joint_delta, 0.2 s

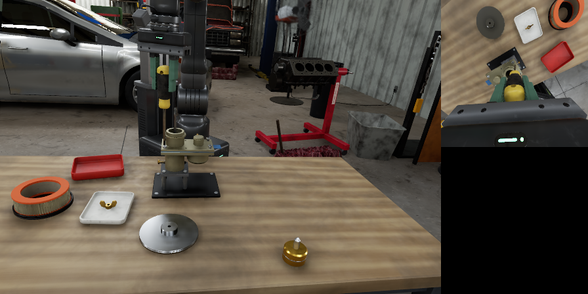R joints 46 18 74 -1 88 21, 315 -369 288, -1 -2 -100, -93 -38 2, 32. Torso joints 385. Base. Camera 863 -846 439, -56 73 -39, 77 63 7

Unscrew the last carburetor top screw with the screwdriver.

R502501497512503788490 B500500500
